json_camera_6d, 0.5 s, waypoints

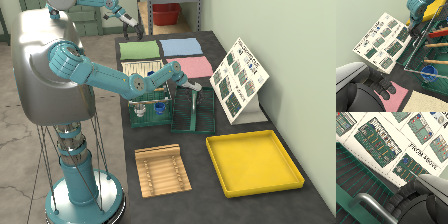R 137 -57 1736, 6 80 60, 99 1 -11, 24, tips 15 27 124, 21 66 125, 4 66 125. L -195 -414 1898, 9 81 58, -94 -12 31, 56, tips 15 -12 125, 21 -82 126, 4 -82 126. Base. Camera 1855, -1 -80 -60
{"right": {"position": [0.137, -0.057, 1.736], "rotation": [0.090, -0.600, 0.795, 0.994, 0.007, -0.107], "gripper": 0.024, "thumb": [0.015, 0.027, 0.124], "index": [0.021, 0.066, 0.125], "middle": [0.004, 0.066, 0.125]}, "left": {"position": [-0.195, -0.414, 1.898], "rotation": [-0.318, 0.574, -0.755, -0.944, -0.119, 0.308], "gripper": 0.056, "thumb": [0.015, -0.012, 0.125], "index": [0.021, -0.082, 0.126], "middle": [0.004, -0.082, 0.126]}, "base": [0.000, 0.000, 0.000]}

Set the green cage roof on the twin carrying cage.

{"right": {"position": [0.137, -0.057, 1.736], "rotation": [0.090, -0.600, 0.795, 0.994, 0.007, -0.107], "gripper": 0.011, "thumb": [0.015, 0.031, 0.124], "index": [0.021, 0.059, 0.125], "middle": [0.004, 0.056, 0.125]}, "left": {"position": [-0.195, -0.414, 1.898], "rotation": [-0.318, 0.574, -0.755, -0.944, -0.119, 0.308], "gripper": 0.055, "thumb": [0.015, -0.012, 0.125], "index": [0.021, -0.082, 0.126], "middle": [0.004, -0.082, 0.126]}, "base": [0.000, 0.000, 0.000]}
